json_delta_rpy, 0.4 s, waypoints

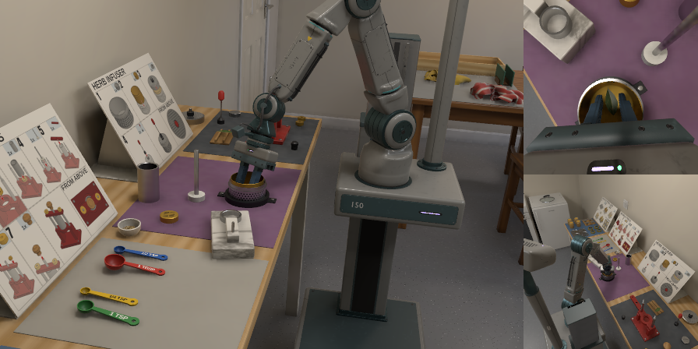R 324 -360 23, 34 -20 -92, -48 -87 1, 29. Base. Camera 1668 -102 651, -91 -14 -39, -17 98 4

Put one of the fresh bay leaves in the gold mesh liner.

{"arm": {"position": {"x": 0.0, "y": -0.1, "z": 13.3}, "rotation": {"roll": -0.1, "pitch": -0.1, "yaw": -0.6}}, "base": {"forward": -0.1, "left": 0.0, "turn_left": 0.0}}
